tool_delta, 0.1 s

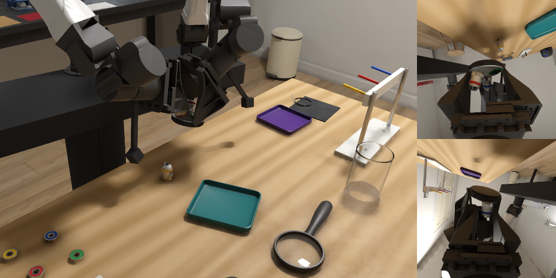R -40 386 754, 59 30 75, -80 17 57, 32. L -18 412 765, -66 55 -51, 55 -12 -83, 69. Camera 510, 3 52 85, 100 -6 0

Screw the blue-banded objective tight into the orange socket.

R498498500478499491499 L497505499522500515490
